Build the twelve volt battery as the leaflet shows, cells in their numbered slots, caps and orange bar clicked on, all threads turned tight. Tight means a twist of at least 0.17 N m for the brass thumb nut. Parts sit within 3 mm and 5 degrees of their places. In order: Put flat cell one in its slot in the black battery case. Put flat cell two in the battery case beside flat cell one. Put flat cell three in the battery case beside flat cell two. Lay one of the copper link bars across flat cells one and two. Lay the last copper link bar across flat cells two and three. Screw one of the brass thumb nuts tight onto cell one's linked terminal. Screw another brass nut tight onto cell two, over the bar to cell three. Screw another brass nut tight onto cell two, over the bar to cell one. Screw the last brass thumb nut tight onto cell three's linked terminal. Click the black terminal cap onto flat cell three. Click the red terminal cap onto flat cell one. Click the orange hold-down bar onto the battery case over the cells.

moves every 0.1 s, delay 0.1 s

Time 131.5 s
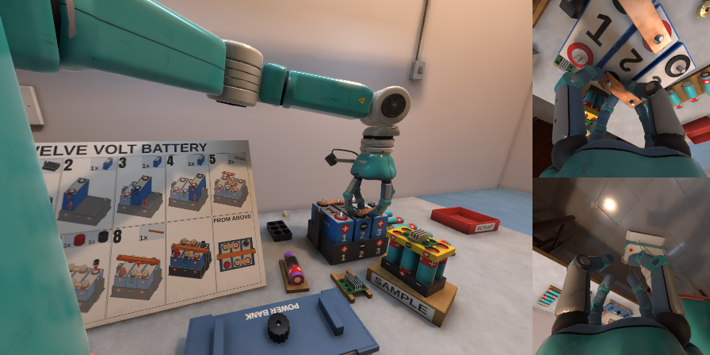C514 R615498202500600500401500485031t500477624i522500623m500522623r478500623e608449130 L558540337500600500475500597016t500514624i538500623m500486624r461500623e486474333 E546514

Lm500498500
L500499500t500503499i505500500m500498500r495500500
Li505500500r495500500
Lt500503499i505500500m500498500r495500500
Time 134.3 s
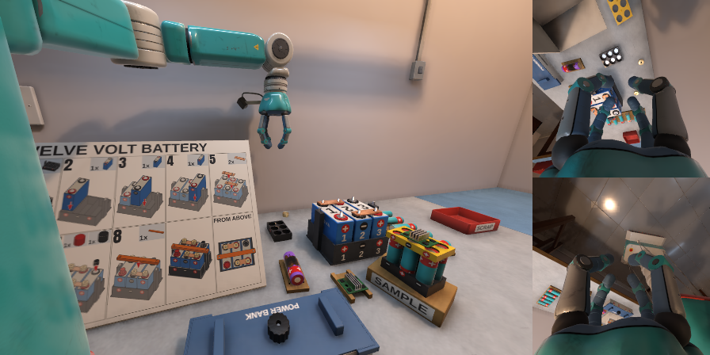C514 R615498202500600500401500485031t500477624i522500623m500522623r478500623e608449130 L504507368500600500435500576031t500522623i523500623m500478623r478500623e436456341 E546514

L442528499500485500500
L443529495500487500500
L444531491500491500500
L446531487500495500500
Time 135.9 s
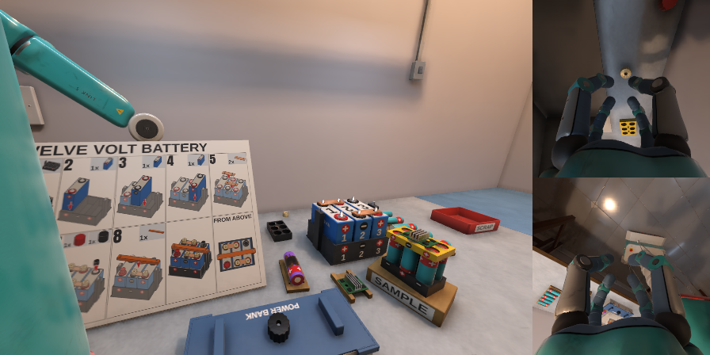C514 R615498202500600500401500485031t500477624i522500623m500522623r478500623e608449130 L431550352500600500413500550031t500522623i523500623m500478623r478500623e390451313 E546514

hold
hold
L501499500
hold
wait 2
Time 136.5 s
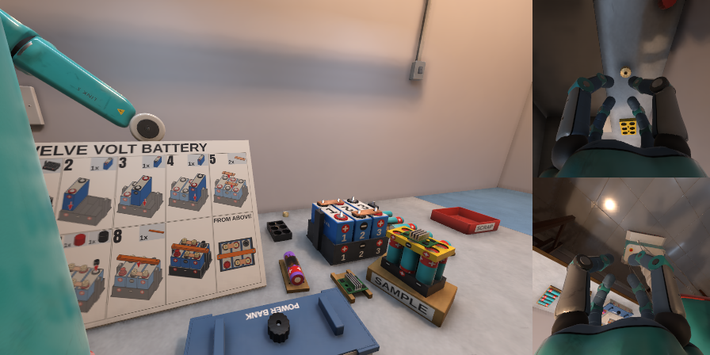C514 R615498202500600500401500485031t500477624i522500623m500522623r478500623e608449130 L432550353500600500413500550031t500522623i523500623m500478623r478500623e390451313 E546514

L499506501
L498515503
L497526504
L497533504
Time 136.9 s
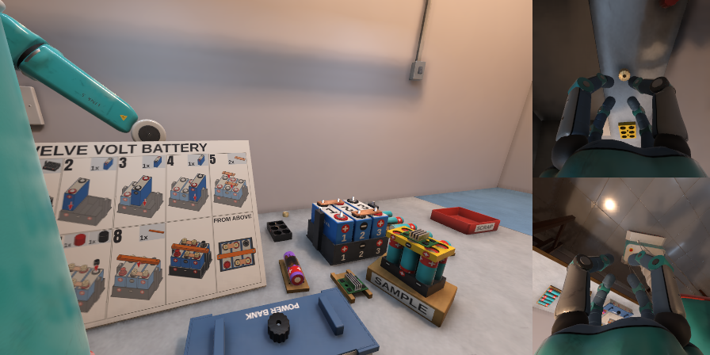C514 R615498202500600500401500485031t500477624i522500623m500522623r478500623e608449130 L431555354500600500413500550031t500522623i523500623m500478623r478500623e391452315 E546514

L498529502
L499519500
L499509500
hold
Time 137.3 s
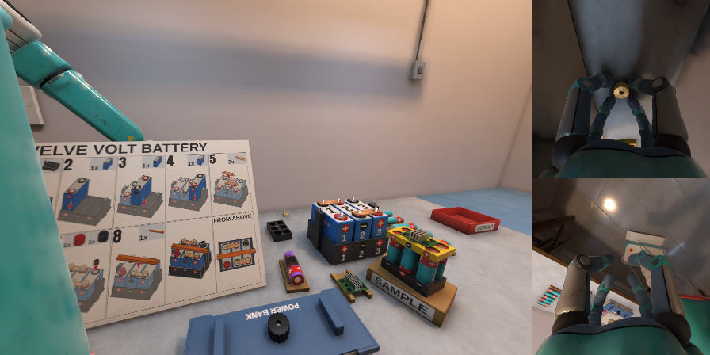C514 R615498202500600500401500485031t500477624i522500623m500522623r478500623e608449130 L431566354500600500413500550031t500522623i523500623m500478623r478500623e395457321 E546514

hold
hold
Lt500495500i495500500m500504501r505500500
hold
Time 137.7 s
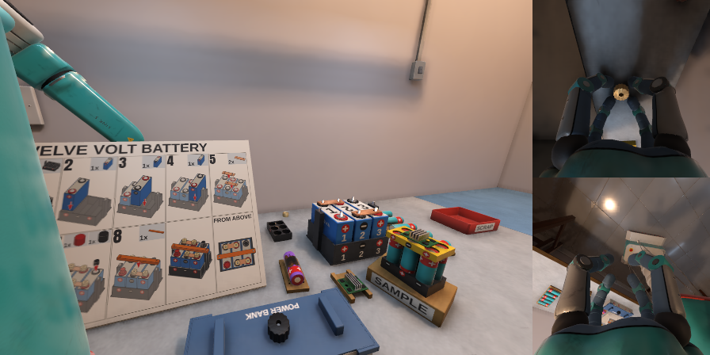C514 R615498202500600500401500485031t500477624i522500623m500522623r478500623e608449130 L431566354500600500413500550030t500522623i522500623m500478623r478500623e395458322 E546514

Lt500494500i495500500m500505500r505500500
Lt500495500i495500500m500506500r505500500
Lt500496499i495500498m500506498r505500498
Lt500491495i487500493m500514493r513500493
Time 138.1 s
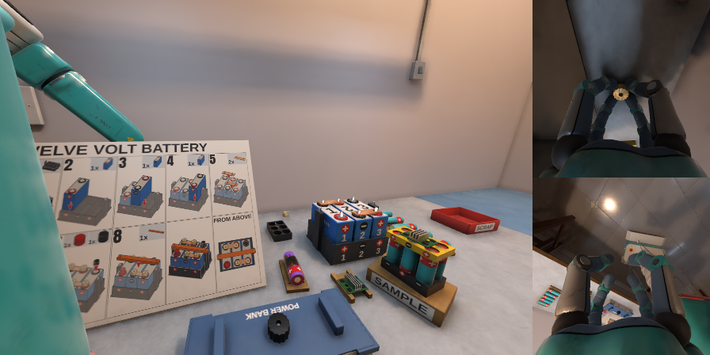C514 R615498202500600500401500485031t500477624i522500623m500522623r478500623e608449130 L431566354500600500413500550020t500516624i517500624m500483624r483500624e395458322 E546514

Lt500486492i481500489m500520488r520500489
Lt500486492i481500489m500521488r520500489
hold
Lm500520489r519500489
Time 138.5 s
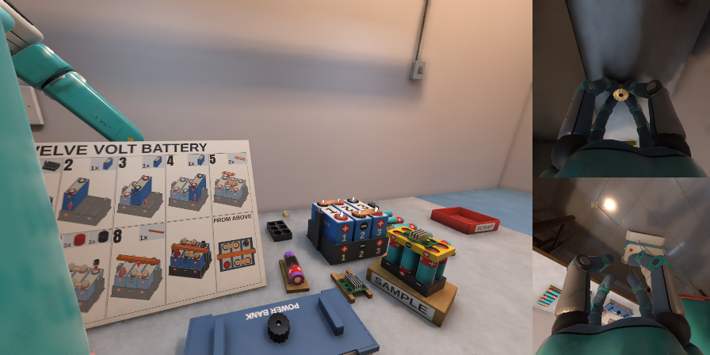C514 R615498202500600500401500485031t500477624i522500623m500522623r478500623e608449130 L431566354500600500413500550016t500514623i515500622m500485622r485500622e395458322 E546514

hold
hold
L501491500
L502482500
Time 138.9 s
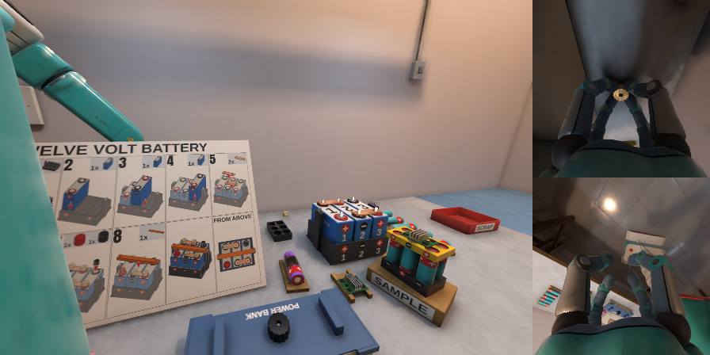C514 R615498202500600500401500485031t500477624i522500623m500522623r478500623e608449130 L431566354500600500413500550016t500514623i515500622m500485622r485500622e395458322 E546514

L509468501
L519457503
L532453507
L542456510
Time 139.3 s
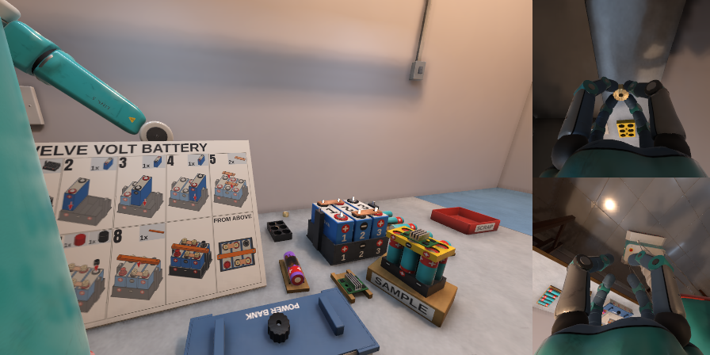C514 R615498202500600500401500485031t500477624i522500623m500522623r478500623e608449130 L436551355500600500413500550016t500514623i515500622m500485622r485500622e393454318 E546514

L552467513
L558480515500499500500
L561487517e538512533
L562488517500499500500
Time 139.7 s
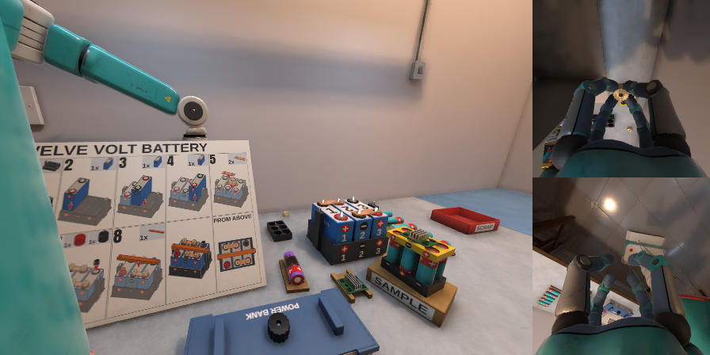C514 R615498202500600500401500485031t500477624i522500623m500522623r478500623e608449130 L456540360500600500413500549016t500514623i515500622m500485622r485500622e400456325 E546514

L562488516501499500500
L562489515500498500500
L562489512
L563489506501499499500
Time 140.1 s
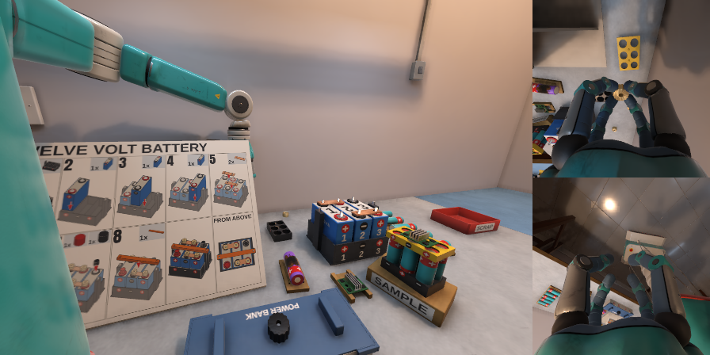C514 R615498202500600500401500485031t500477624i522500623m500522623r478500623e608449130 L486535368500600499412500547016t500514623i515500622m500485622r485500622e420461338 E546514

L563489497501498499500
L563489489501497500500
L561490480500496500500
L558492474500496500500e550500499
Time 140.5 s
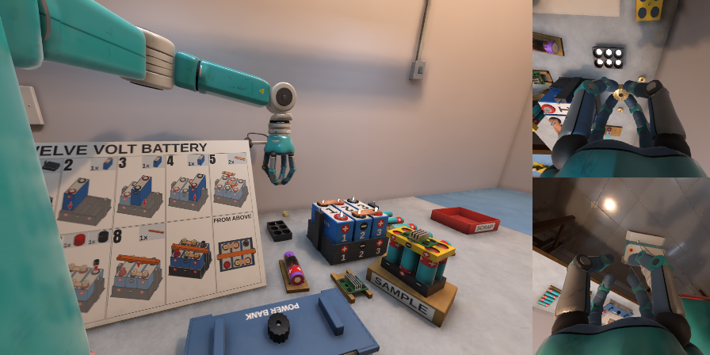C514 R615498202500600500401500485031t500477624i522500623m500522623r478500623e608449130 L513531366500600500410500544016t500514623i515500622m500485622r485500622e442464343 E546514

L551495471501495499500e543497496
L542497470501494499500
L529498476500495500500
L517499484500497500500
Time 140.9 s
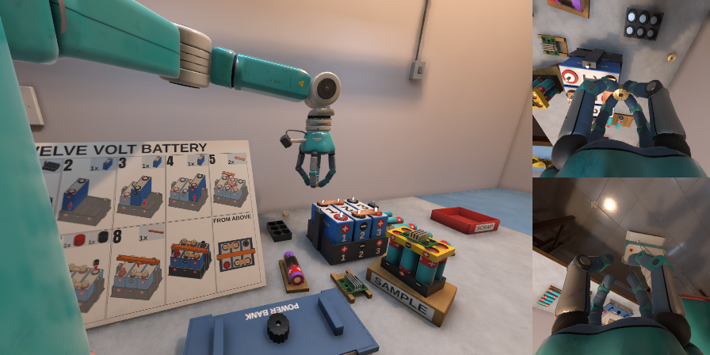C514 R615498202500600500401500485031t500477624i522500623m500522623r478500623e608449130 L534529353500600501407500537016t500514623i515500622m500485622r485500622e461464342 E546514

L507499492
hold
hold
Li482500490
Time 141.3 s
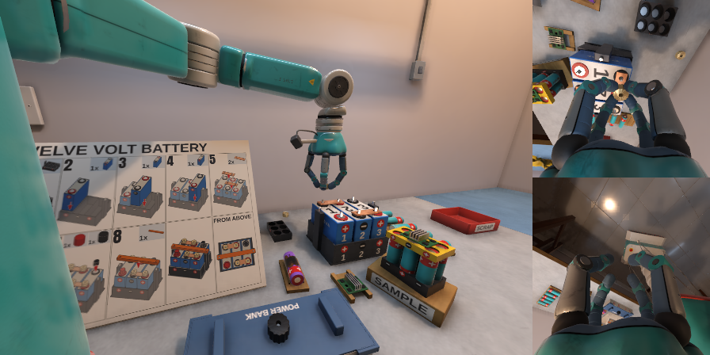C514 R615498202500600500401500485031t500477624i522500623m500522623r478500623e608449130 L537529351500600501407500536016t500514623i515500622m500485622r485500622e466464341 E546514

hold
hold
hold
L499499499
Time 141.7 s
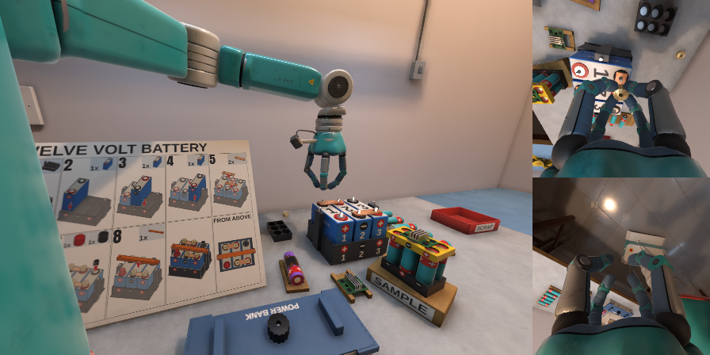C514 R615498202500600500401500485031t500477624i522500623m500522623r478500623e608449130 L537529351500600501407500536016t500514623i515500622m500485622r485500622e466464341 E546514

hold
hold
hold
L500504500
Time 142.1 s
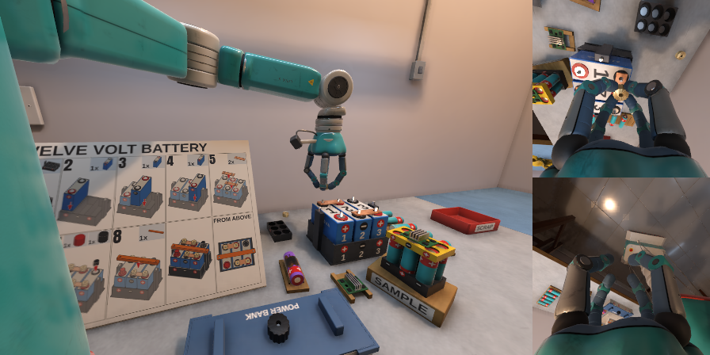C514 R615498202500600500401500485031t500477624i522500623m500522623r478500623e608449130 L537530351500600501407500536016t500514623i515500622m500485622r485500622e466464341 E546514

L500510500
L500514501
L500515501
L500513500
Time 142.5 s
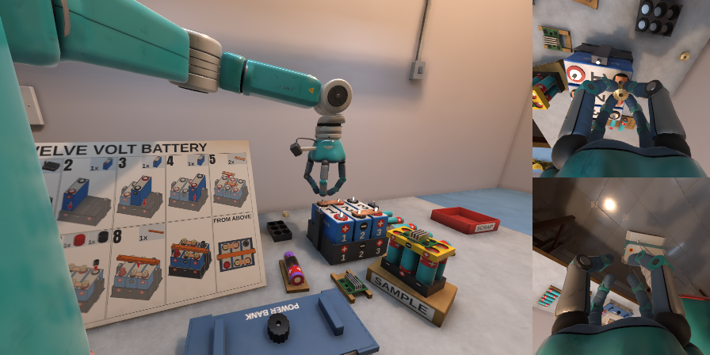C514 R615498202500600500401500485031t500477624i522500623m500522623r478500623e608449130 L537534351500600501407500536016t500514623i515500622m500485622r485500622e466466341 E546514

L500509500i483501491m500520488
L499505499
L499501499
L499500500499500500500
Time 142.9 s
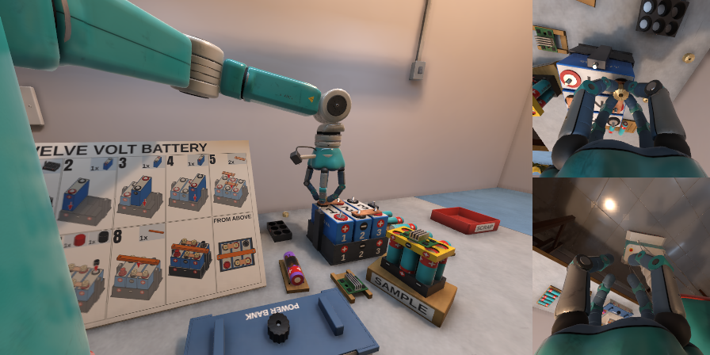C514 R615498202500600500401500485031t500477624i522500623m500522623r478500623e608449130 L537538351500600501407500536016t500514623i515500622m500485622r485500622e467468341 E546514

hold
hold
L499500500500514500500
L499500500500529500500
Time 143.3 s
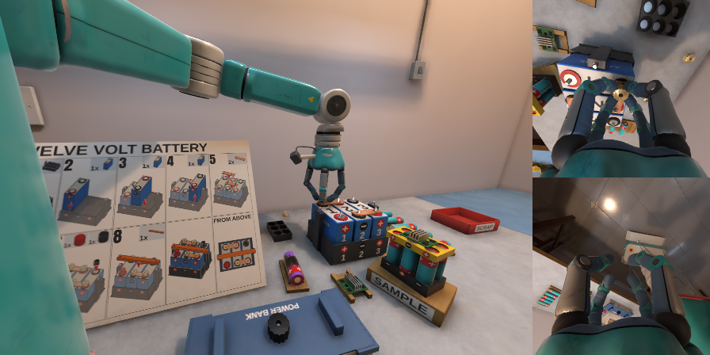C514 R615498202500600500401500485031t500477624i522500623m500522623r478500623e608449130 L538538351500600500407500538016t500514622i515500622m500485622r485500622e467469341 E546514

L499500500500542500500
L500500500501551500500
L500500499501556500500
L500500499500557500500
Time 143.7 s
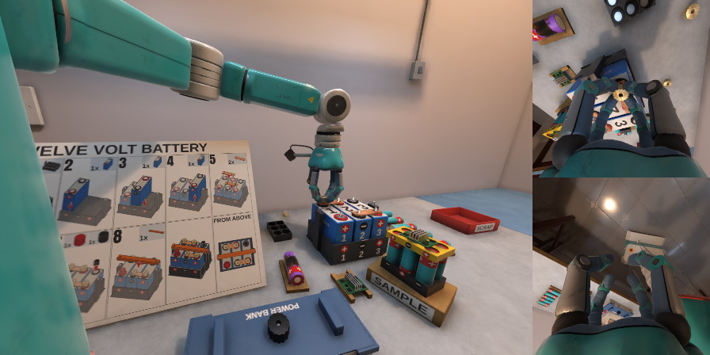C514 R615498202500600500401500485031t500477624i522500623m500522623r478500623e608449130 L538538351500600500449500586016t500514622i515500622m500485622r486500622e467470341 E546514

L500500499500557501500
L500500499500558500500
L500500499500557500500
L500500499500557500500
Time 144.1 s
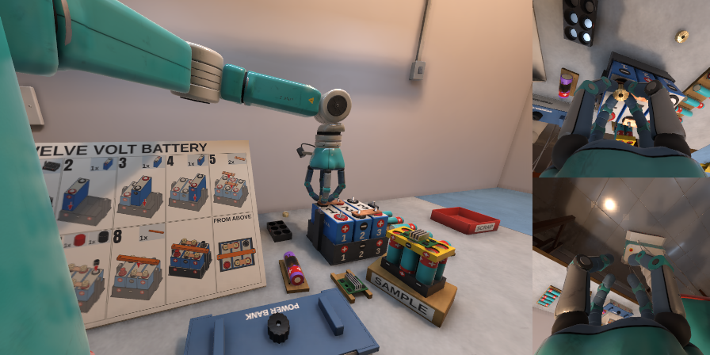C514 R615498202500600500401500485031t500477624i522500623m500522623r478500623e608449130 L538538351500600500530500596016t500514622i515500622m500485622r485500622e467471341 E546514

L500500499500557500500
L500500499500557500500
L500500498500557500500
L499500498500557500500e499498500
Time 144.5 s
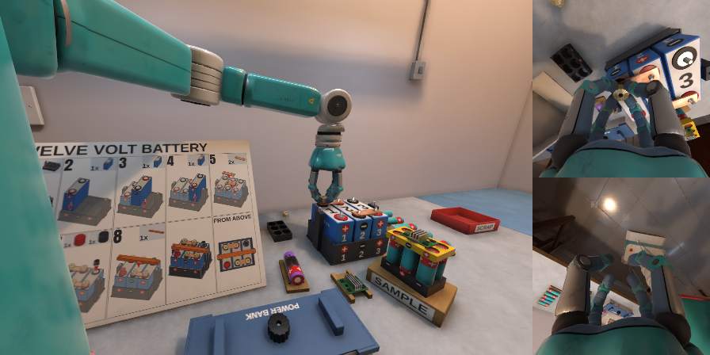C514 R615498202500600500401500485031t500477624i522500623m500522623r478500623e608449130 L538538351500600500591500542016t500514622i515500622m500485622r486500622e467472341 E546514

L499500498500557500500
L499500498500557500500
L499500498500556500500
L499500499500556500500
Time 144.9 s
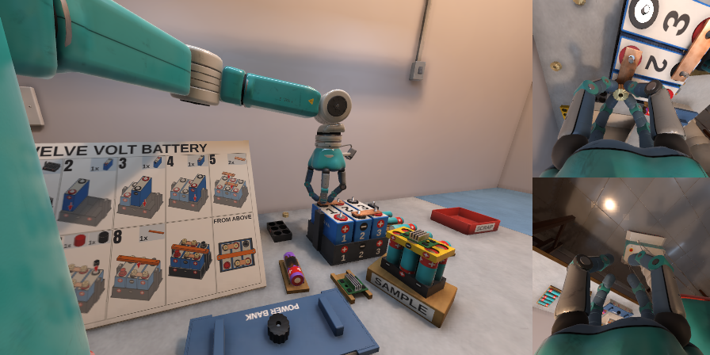C514 R615498202500600500401500485031t500477624i522500623m500522623r478500623e608449130 L538538351500600500592500462016t500514622i515500622m500485622r486500622e466472341 E546514

L499500499500557500500
L499500499500557500500
L499500499500557500500
L499500499500556500500
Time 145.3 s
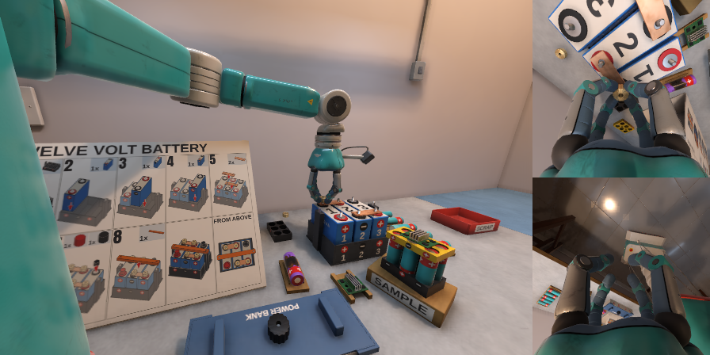C514 R615498202500600500401500485031t500477624i522500623m500522623r478500623e608449130 L538538351500600500534500406016t500514622i515500622m500485622r486500622e466473342 E546514

L499500499501556500500
L499500499501556500500
L499500499500556501500
L499500500500557501500t500486492i483501491m501520488r518501490
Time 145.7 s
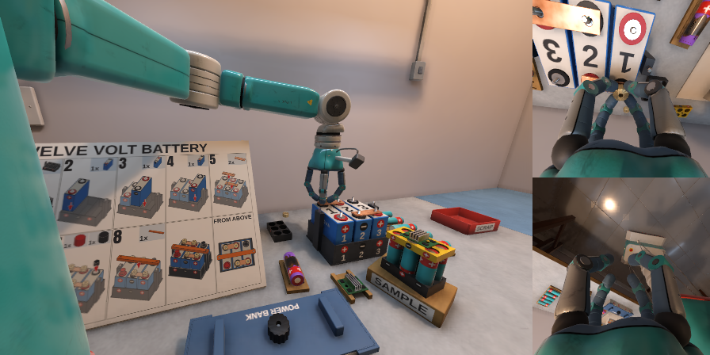C514 R615498202500600500401500485031t500477624i522500623m500522623r478500623e608449130 L537538351501600500454501411016t500514622i515500622m500485622r486500622e466474342 E546514

L499500500500557500500
L499500500500553500500
L499500500500533500500
L499500500500512500500
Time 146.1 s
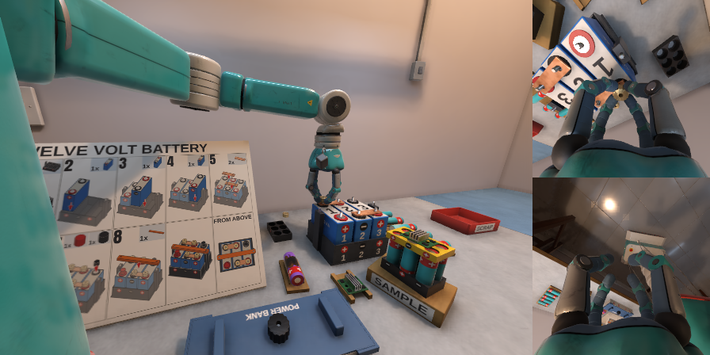C514 R615498202500600500401500485031t500477624i522500623m500522623r478500623e608449130 L537538351500600500407500463016t500514622i515500622m500485622r485500622e466475342 E546514

hold
hold
L499500499500497500500t500490494i487501494m501515492r514501493
L500500499500493500500t500496498i495500498m500506498r505500498
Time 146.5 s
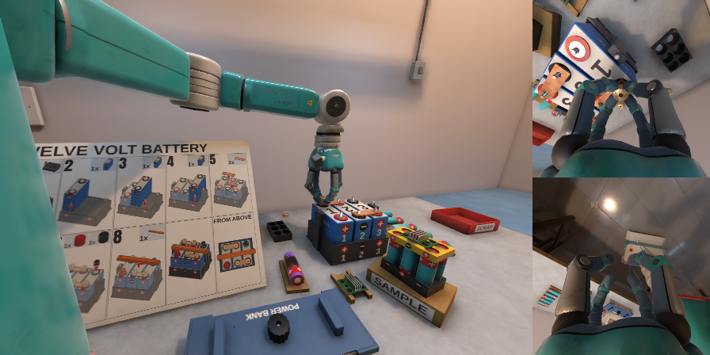C514 R615498202500600500401500485031t500477624i522500623m500522623r478500623e608449130 L537538351500600500404500473016t500514622i515500622m500485622r485500622e466475342 E546514

L500499499500488500500t500501500i501500500m500499500r499500500
L500499499500483500500t500502500i502500500m500498500r498500500
L500499500500473500500t500503500i503500500m500497500r497500500e503497500
L500499500500463500500t500504500i504500500m500496500r497500500
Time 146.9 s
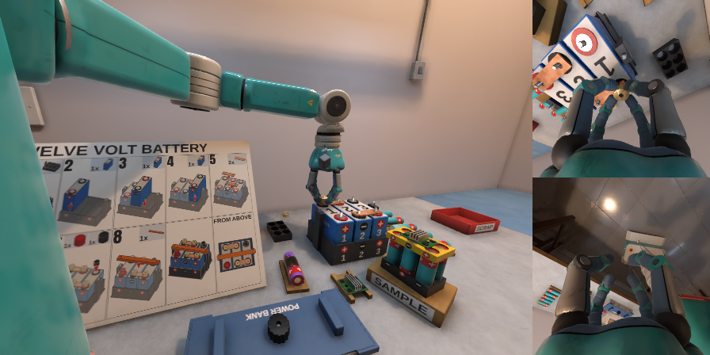C514 R615498202500600500401500485031t500477624i522500623m500522623r478500623e608449130 L538538351500600500411500455021t500517623i517500622m500483623r483500623e466475342 E546514

L499498500500452500500i503500500m500497500r497500500
L499498499500443500500t500502500
L499498499500440500500t500502500i502500500m500498500r498500500
R500499499 L500498499500439500500r498500500
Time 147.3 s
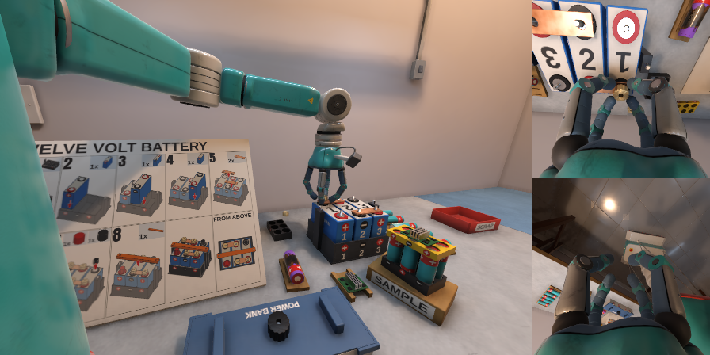C514 R615497202500600500401500485031t500477624i522500623m500522623r478500623e608448130 L538538351500600500465500406027t500520623i520500622m500480623r480500623e466473342 E546514

L500498499500440500500
L499499500500439499500t500501500
L499499500500439499500i501500500e499495500
L499499500500439500500
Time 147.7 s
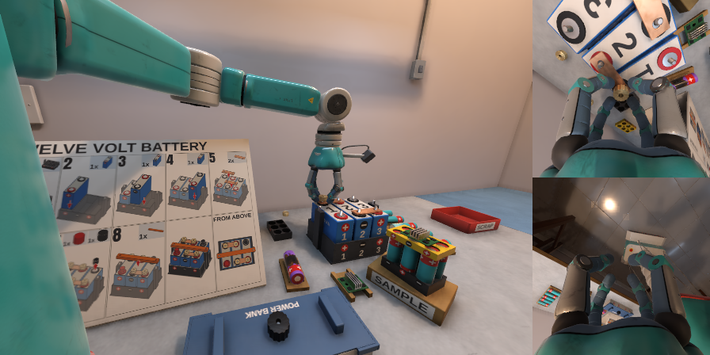C514 R615497202500600500401500485031t500477624i522500623m500522623r478500623e608448130 L537538351500600500551500414030t500522623i521500622m500478623r478500623e466473342 E546514

L500498499500440500500i501500500
L500499499500439500500
L499498500500439500500
L499498499500440500500
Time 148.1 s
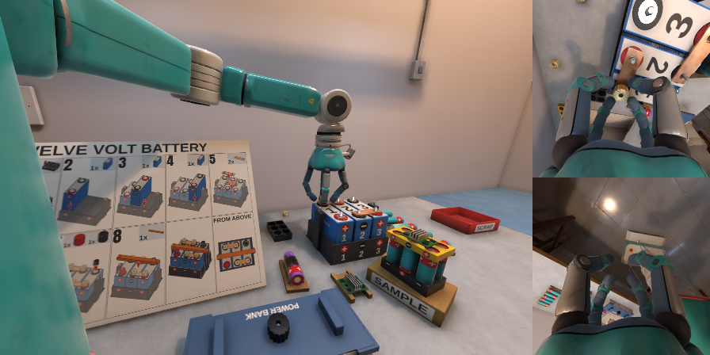C514 R615498202500600500401500485031t500477624i522500623m500522623r478500623e608449130 L538538351500600500599500486031t500522623i522500622m500478623r478500623e466472341 E546514

L499499499500439500500
L499499499500439500500
L499499500500440500500
L500498500500440500500
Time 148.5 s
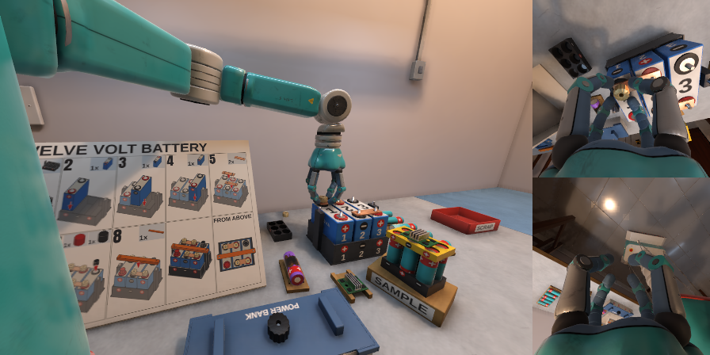C514 R615498202500600500401500485031t500477624i522500623m500522623r478500623e608449130 L537538351500600500573500568031t500522623i522500622m500478623r478500623e466472341 E546514

L500498500500439500500e501495500
L500499499500439500500
L499498499500439500500
L499499499500439500500
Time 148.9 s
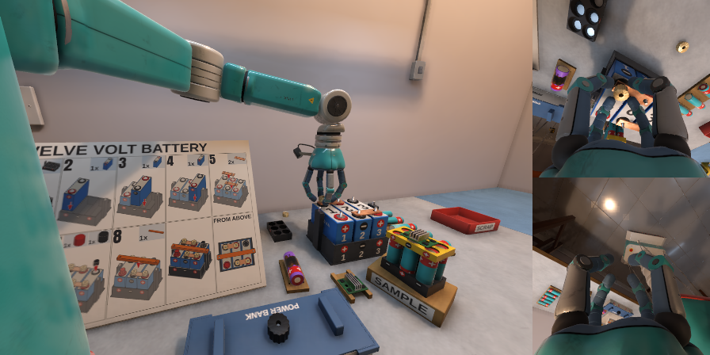C514 R615498202500600500401500485031t500477624i522500623m500522623r478500623e608449130 L538538351500600500493500600031t500522623i522500622m500478623r478500623e467470341 E546514

L499498500500440500500
L500499499500439500500
L500499500500439500500
L499499499500444500500
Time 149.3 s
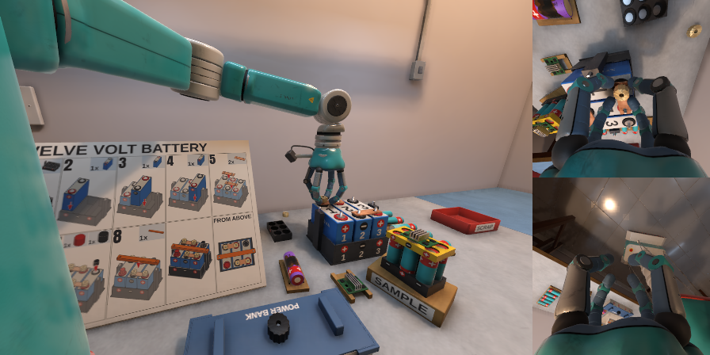C514 R615498202500600500401500485031t500477624i522500623m500522623r478500623e608449130 L538538351500600500418500557031t500522623i522500622m500478623r478500623e467470341 E546514

L499498499500465500500
L500498500500486500500
L500498500
hold
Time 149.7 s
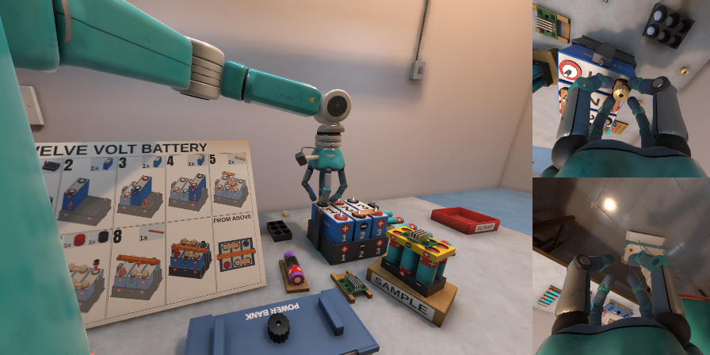C514 R615498202500600500401500485031t500477624i522500623m500522623r478500623e608449130 L538538351500600500401500517031t500522623i522500622m500478623r478500623e467469341 E546514

Lt500497500i497500500m500503500r503500500
L499499499501503500500t500496500i491500500m500504500r504500500
L499499500501507500500t500496500i497500500m500504500
L500498500500511500500t500496500i496500500m500504500r504500500
L500498500500517500500t500496500i496500500m500504500r504500500
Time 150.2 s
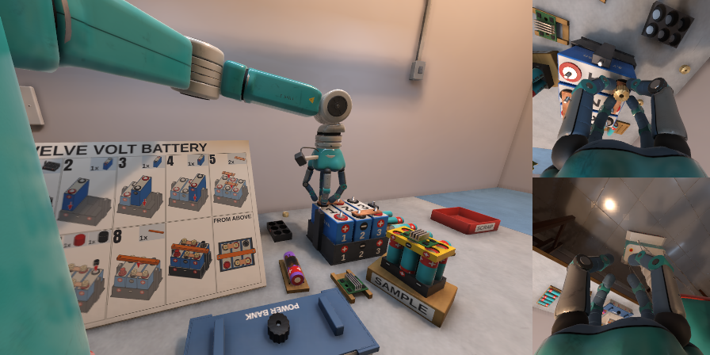C514 R615498202500600500401500485031t500477624i522500623m500522623r478500623e608449130 L537538351500600500402500522024t500518623i517500623m500481623r481500623e467469341 E546514

L500499499500527500500t500496500m500504500r504500500
L499499499500537500500t500497499i495500498m500505498r505500498
L499499499500547500500t500493496i489500494m500511494r511500494e499500500
L499499499500556500500t500492495i488500493m500513493r513500493
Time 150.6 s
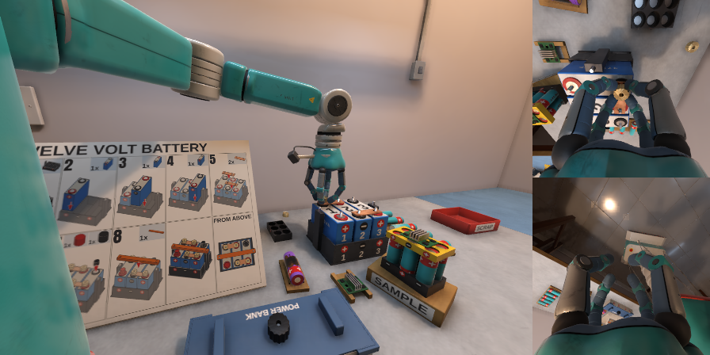C514 R615498202500600500401500485031t500477624i522500623m500522623r478500623e608449130 L538538351500600500417500556019t500516623i516500623m500484623r484500623e467470341 E546514

L499499500500560500500m500511494r512500494
L499498500500561500500r511500494
L500498499500561500500
L500498499500561500500
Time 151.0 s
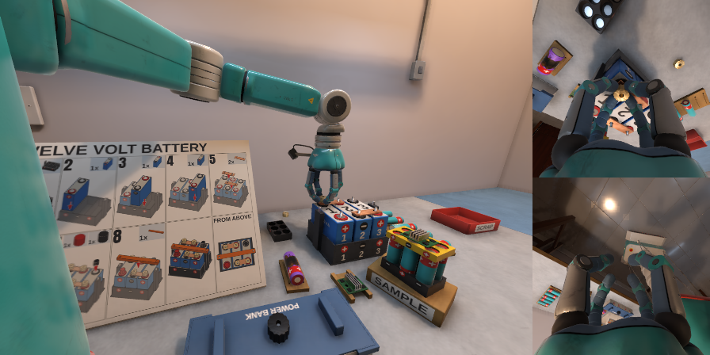C514 R615498202500600500401500485031t500477624i522500623m500522623r478500623e608449130 L537538351500600500488500599017t500515622i515500622m500485622r485500622e467471341 E546514

L500498499500561500500
L500498499501561500500
L499498499500561500500
L499498499500561500500
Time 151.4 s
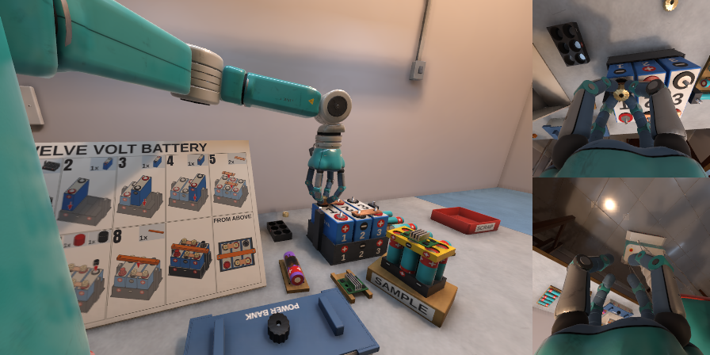C514 R615498202500600500401500485031t500477624i522500623m500522623r478500623e608449130 L538538351500600500570500571017t500515622i515500622m500485622r485500622e467472341 E546514

L500498499500561500500e501500500
L500498499500561500500
L500498499500561500500
L499498499500561500500
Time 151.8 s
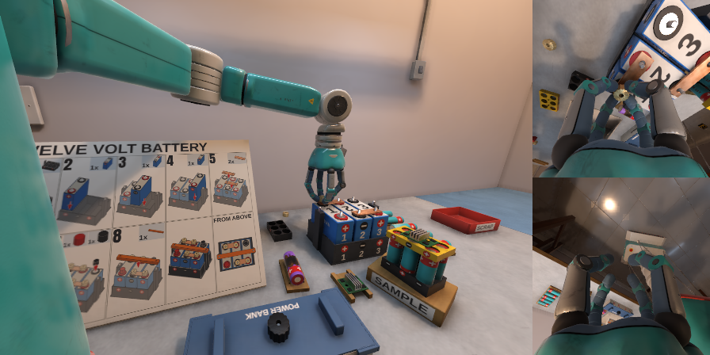C514 R615498202500600500401500485031t500477624i522500623m500522623r478500623e608449130 L538538351500600500599500490017t500515622i515500622m500485622r485500622e467472341 E546514

L499497499500561500500
L499497499500561500500
L500498499500561500500
L499498499500561500500
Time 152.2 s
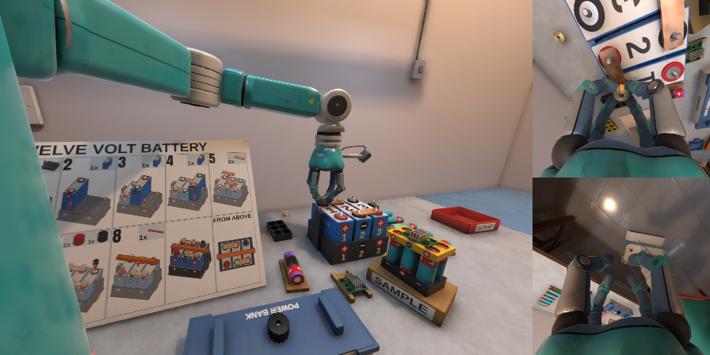C514 R615498202500600500401500485031t500477624i522500623m500522623r478500623e608449130 L537538351500600500554500416017t500515622i515500622m500485622r485500622e466473341 E546514

L499497499500561500500
L499497499500561500500e499497500
L499497499500561500500
L499497499500561500500
